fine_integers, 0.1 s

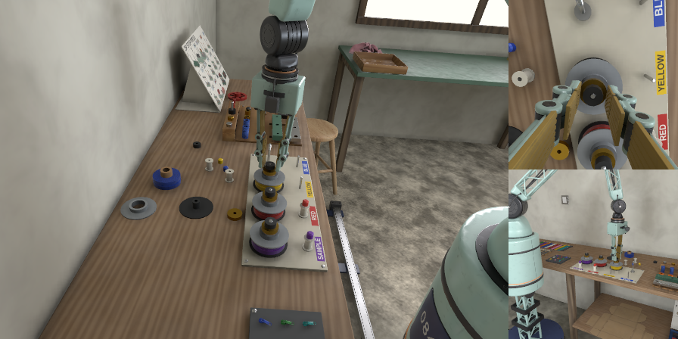R 386 -524 101, 0 0 -100, -96 27 0, 36. Base. Camera 435 312 610, 0 -84 -55, -100 -4 6
38602,-52422,10074,-18940,25025,30,3607,0,0,0

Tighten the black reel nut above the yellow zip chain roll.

38612,-52428,10069,-23096,21255,38,3609,-4,-7,-1
